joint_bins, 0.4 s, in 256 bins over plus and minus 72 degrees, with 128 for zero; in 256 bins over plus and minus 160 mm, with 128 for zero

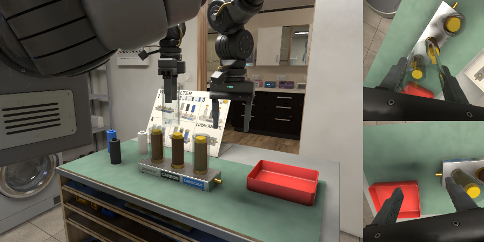R joints 115 29 -115 109 -71 16 148, 505 -215 235, 1 1 -100, -35 94 0, 72. L joints 119 -1 -107 93 -71 28 126, 485 -4 294, 0 0 -100, 86 52 0, 56. Torso joints 804. Base. Camera -55 -561 402, 71 67 -23, 69 -73 -1

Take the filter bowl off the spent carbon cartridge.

128 128 128 127 128 128 127 167 125 125 131 150 135 117 122 108 128 128 128 128
